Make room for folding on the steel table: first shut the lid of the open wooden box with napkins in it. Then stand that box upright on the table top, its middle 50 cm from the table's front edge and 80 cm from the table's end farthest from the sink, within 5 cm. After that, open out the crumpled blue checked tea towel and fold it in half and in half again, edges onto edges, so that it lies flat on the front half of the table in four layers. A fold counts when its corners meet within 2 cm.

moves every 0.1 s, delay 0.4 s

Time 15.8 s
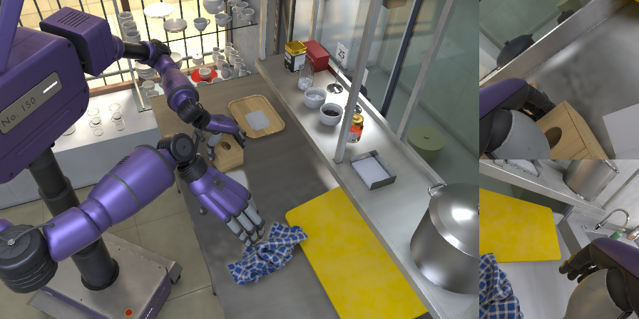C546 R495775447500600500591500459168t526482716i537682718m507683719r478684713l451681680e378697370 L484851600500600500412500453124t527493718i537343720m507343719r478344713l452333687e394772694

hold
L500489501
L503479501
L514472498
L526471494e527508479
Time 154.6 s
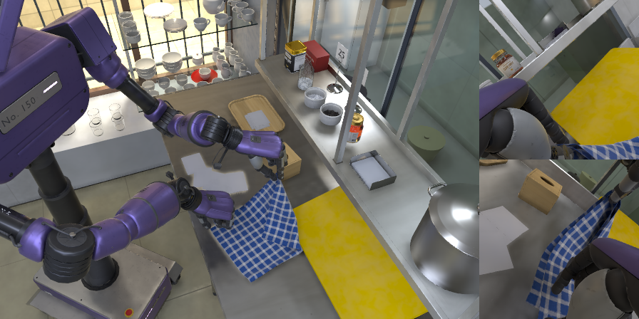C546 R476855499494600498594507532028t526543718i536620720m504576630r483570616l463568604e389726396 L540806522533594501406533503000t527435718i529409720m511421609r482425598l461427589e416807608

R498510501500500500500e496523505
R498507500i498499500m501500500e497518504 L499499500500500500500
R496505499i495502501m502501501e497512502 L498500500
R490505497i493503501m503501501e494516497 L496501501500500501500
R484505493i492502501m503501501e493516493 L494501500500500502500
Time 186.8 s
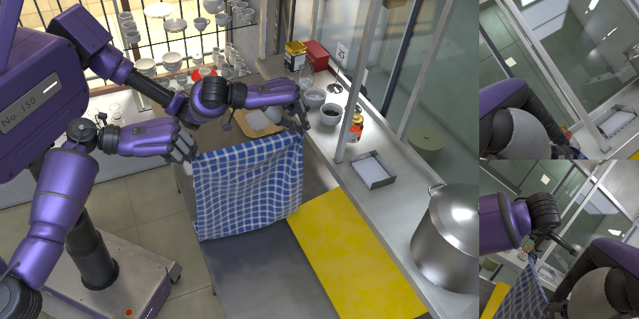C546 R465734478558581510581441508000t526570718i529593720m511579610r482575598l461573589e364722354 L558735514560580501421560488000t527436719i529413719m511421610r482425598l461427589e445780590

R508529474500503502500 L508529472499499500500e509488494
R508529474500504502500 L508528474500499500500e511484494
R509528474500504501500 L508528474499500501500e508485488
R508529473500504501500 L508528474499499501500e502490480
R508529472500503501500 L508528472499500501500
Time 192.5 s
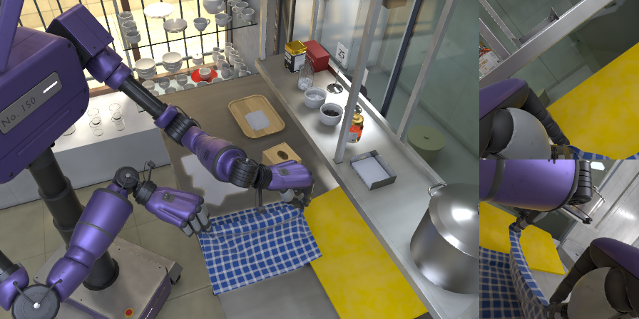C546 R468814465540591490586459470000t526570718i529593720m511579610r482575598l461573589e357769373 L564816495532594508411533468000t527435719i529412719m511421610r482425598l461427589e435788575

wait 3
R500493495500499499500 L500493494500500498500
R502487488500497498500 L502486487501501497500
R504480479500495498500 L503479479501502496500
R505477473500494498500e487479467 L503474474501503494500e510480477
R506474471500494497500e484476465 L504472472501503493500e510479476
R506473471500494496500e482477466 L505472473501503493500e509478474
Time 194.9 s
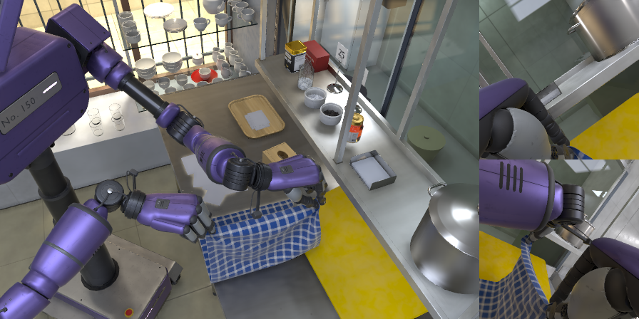C546 R475781442549587498586451487000t526570718i529593720m511579610r482575598l461573589e344745344 L571781471549587508416550476000t527435719i529412719m511421610r482425598l461427589e442772559

R492529529500505503500e518521532 L493529527499497506500
R492530528500505503500e515520531 L493529526500497506500
R492529526500505503500e512519529 L493528525500497505500
R493523521499503502500 L495521520500498504500
R495516515499502502500 L495516514
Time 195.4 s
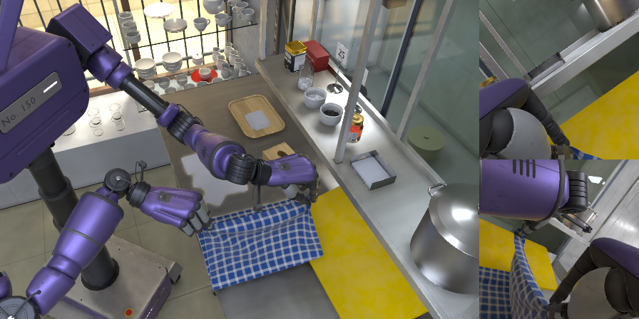C546 R471796456545589493586455476000t526570718i529593720m511579610r482575598l461573589e354757360 L567796486540591507413540471000t527435719i529412719m511421610r482425598l461427589e440780569

R497508508 L497507506501499502500
L498502502
hold
hold
hold
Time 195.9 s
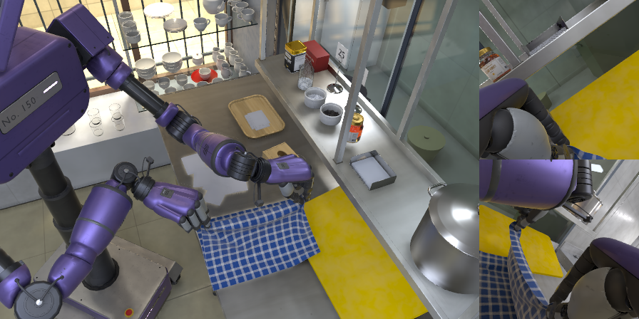C546 R468811468540591490586459469000t526570718i529593720m511579610r482575598l461573589e360767375 L564811498533594507411533468000t527435719i529412719m511421610r482425598l461427589e436788578

hold
hold
hold
hold
hold
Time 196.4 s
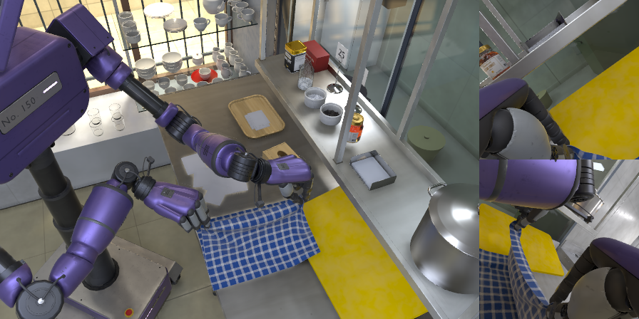C546 R468811468540591490586459470000t526570718i529593720m511579610r482575598l461573589e360767375 L564811498532594508411533468000t527435719i529412719m511421610r482425598l461427589e437787577

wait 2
R497507507 L498506507499499501500
R495515515500501500500 L496515515499498502500
R492524523499502500500e504514520 L494524523499498503500
R491529528499502500500e505515525 L493528527499498504500
R491532528499502500500e504517528 L493529528498498505500
R490533527499502501500e502518528 L493529526498497505500
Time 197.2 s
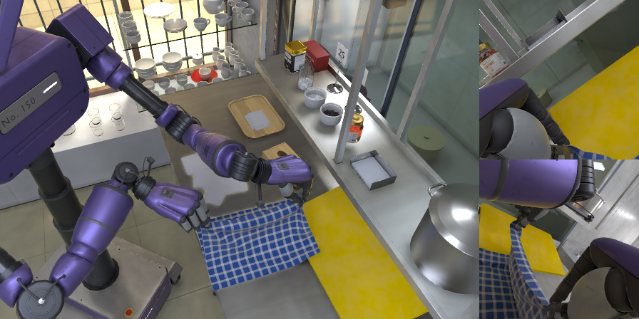C546 R467813470539591490586460469000t526570718i529593720m511579610r482575598l461573589e360768375 L563813499531595508411531467000t527435719i529412719m511421610r482425598l461427589e436787577

R491532526499502501500e501517526 L494530525499497505500
R492531525e500515524 L495530522499497505500
R493530522500501500500e498514522 L494530520500498504500
R492531521500501500500e497514521 L494529519500498503500
R492529520500501500500e497513520 L494528518500498503500
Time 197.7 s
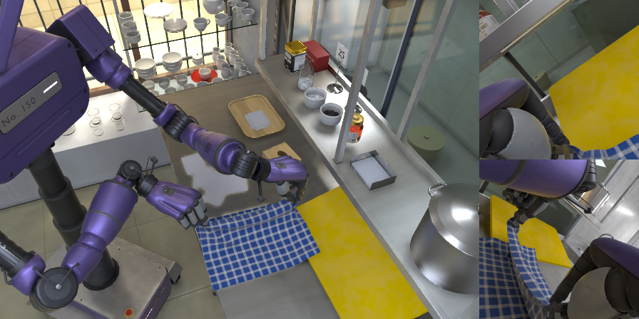C546 R463830483538592487585460466000t526570718i529593720m511579610r482575598l461573589e362777389 L559829513523597506410523462000t527435719i529412719m511421610r482425598l461427589e431794587

R492528519e496512518 L496526517499498503500
R495522515e497509513 L496521514
R495518511501500501500e498506509 L495517511
R495514509 L495513509
R496513509 L496512510
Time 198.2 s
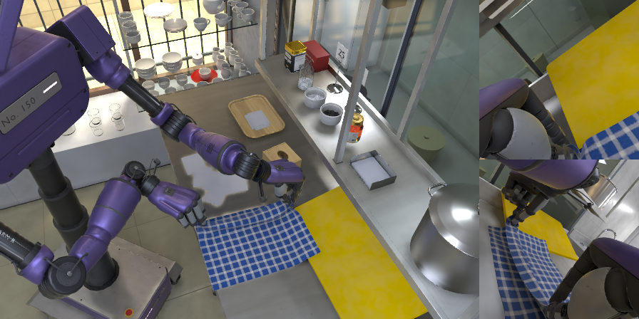C546 R459848496537591484584460464000t526570718i529593720m511579610r482575598l461573589e360787406 L556847524515599504410516459000t527434719i529411719m511421610r482425598l461427589e426800594

R496513510 L497513510
R497512509 L497512509
R497506505 L498506505
L498501502
hold
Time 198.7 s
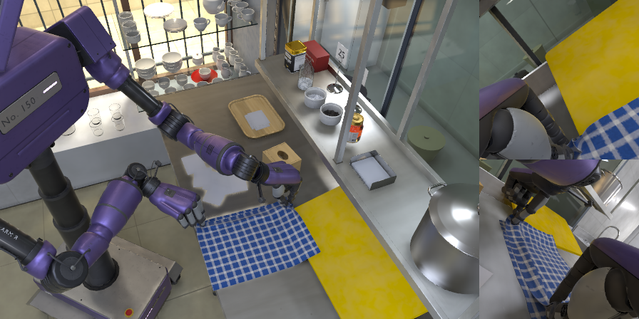C546 R458856500536592485584461464000t526570718i529593720m511579610r482575598l461573589e359790411 L555855529515599504410515458000t527434719i529411719m511421610r482425598l461427589e423802598

hold
hold
hold
R498497502 L499496501
R497495504 L499495502
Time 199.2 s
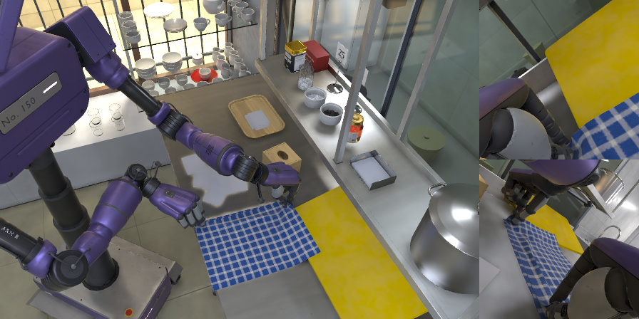C546 R457859502537592485584461464000t526570718i529593720m511579610r482575598l461573589e358792413 L554858531515599504410515458000t528434719i529411719m511421610r482425598l461427589e422804600

R497498504 L499497503
R498502503t501514496i502486496 L499501502
R499502502t501506498i501494498m500499503r500499503l501499502 L500502502t500492497i501504498m500500503r500501503l501501503
R499499501t500491499i498513501m500499506r500499507l502496508 L502500502t499505498i498488501m500504508r500501507l502503509
R498497500t500481499i497523501m500498517r501494512l502496510e504495498 L502498502t499513499i497477501m500501514r501506512l501503509
R498497500t500481499i497524499m500498515r500497513l501498508 L502497502t499514499i497475500m500499512r500503513l501502506
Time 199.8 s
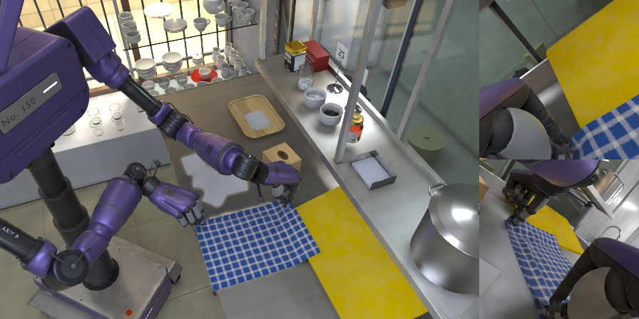C546 R456858503536592485584461464000t526570718i529593720m511579610r482575598l461573589e358792414 L554857532515599505410515458000t528434719i529411719m511421610r482425598l461427589e422803600

R499497501t500486500r500498509l500499504 L502498502i498483499m500500510l500501503
R499497501i500505499m499500504r500500504l500500503 L502498502t500504500i499494499m500501506r500500504l500500503
R499497501m499500502r500500503l501500503 L502498502500500500500m500502504r500500502
R499497500l501500503 L502498502i500499500m499500502l501500503
R499497500l501500503 L502498501i501500500
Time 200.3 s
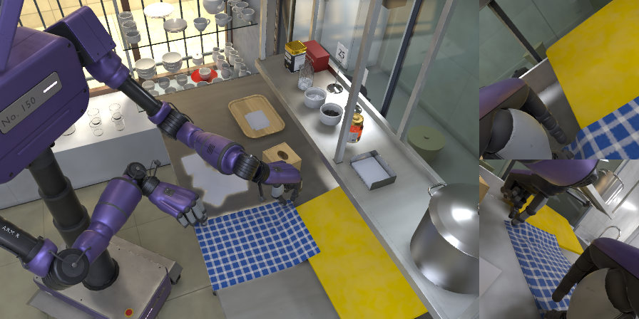C546 R456858504537592485584461464016t526552717i526612720m511577627r483570612l462569599e359792413 L556857532515599505410515458016t526448717i527390720m511422625r483430612l462430598e422803600

R499497501t500501500l501499502 L502497501l501501502
R497496502 L502495502m499500500
R495494502 L502492503l501501502
R493493503 L502488502
R492493503 L502486501m499500500
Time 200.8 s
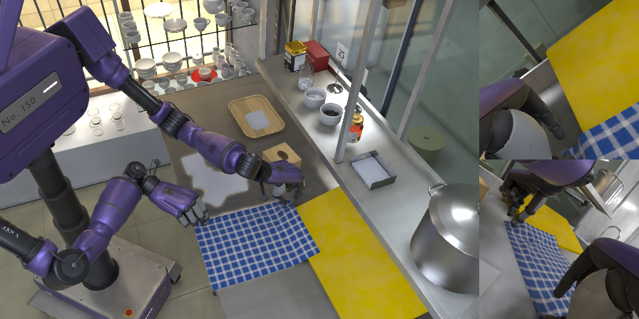C546 R456857504536592485584461464022t526548717i527615720m511576630r483570616l463569603e359791413 L557857533514599505410515458018t527450717i527387719m511423630r483430615l462430602e423802600

R494496502 L501490501i501500500
Lm499500500e510492491
Lm498500500
Li501499500
R499498501 L499498501m498501500
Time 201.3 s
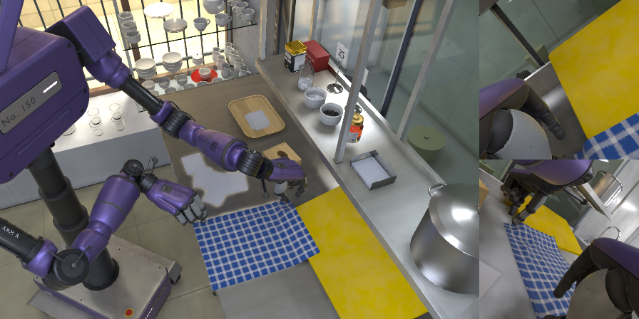C546 R454854505537592486584461464021t526549717i527615720m511576630r483570616l463568604e358792413 L559853534514599504410515458018t527450718i528387719m510423630r483430615l463431604e425801600

R498491501 L498489500i502499500
R497485502i500500499m499500500e506493497 L497480500i500499500
R496479500i501500500e508491494 L494472499m499500499
R497478496499499499500t500496500i501504500 L489471498500501500500t500506500i502493501m499500499
R500484487499496498500t500495500i501506500m499500500 L475479494500503498500t500507500i503492501m498500499
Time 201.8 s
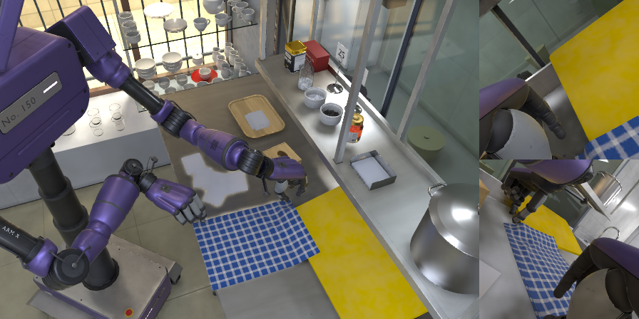C546 R454854505536592485584461464021t526549717i527615720m511576630r483570616l463568604e358792414 L559852534514599505410515458018t527449717i530388719m508423631r483430615l463431604e425800601

R503492477498494498500 L462490491500505495500
R505497470499493497500m499500500e495486457 L451499489500506494500e477516514
R506498468499492496500m499500500e493483452 L448502487499506494500e475516516
R506500467499492497500m499500500e490483451 L447504488499506494500e474515515
R506500466499492497500i501500500m498500500e488483453 L447505488500507495500
